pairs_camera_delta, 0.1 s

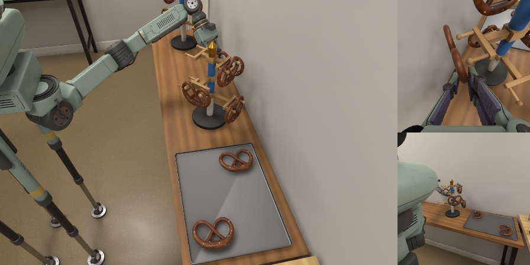R 85 -310 1174, 45 87 18, -82 49 -28, 17. Base. Camera 871, 0 -67 -74

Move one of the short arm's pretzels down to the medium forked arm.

position x=-12 y=+12 z=-11 rotation rx=+0.4 ry=+0.4 rz=+0.3 grip=-8 | base forward=+0 left=+0 turn_left=+0.0
